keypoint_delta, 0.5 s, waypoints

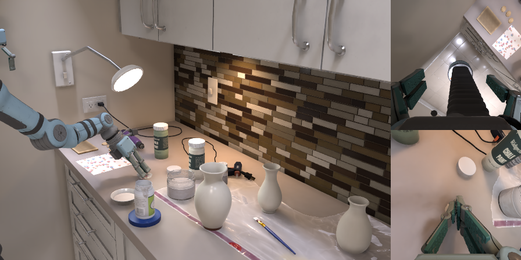R -190 593 1322, 57 82 9, 61 -35 -71, 1. L -738 250 1473, 0 100 0, 98 0 -21, 120. Camera 617, 0 31 95, 100 0 0

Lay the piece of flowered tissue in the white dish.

R487459431500498505496502513 L501500501
